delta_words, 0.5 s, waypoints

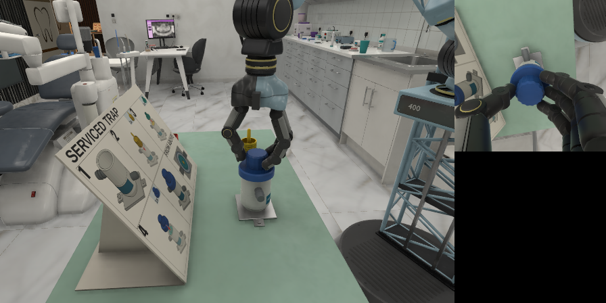R 64 276 543, 0 100 0, 98 0 -22, 48, tips 0 -36 177, 30 24 176, 0 35 179, -30 24 177. Camera 1245, 0 45 89, 100 1 0

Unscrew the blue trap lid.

R right 1 up 1 near 1 cw 30 open 12t500494498i500511501m500506499r500511501
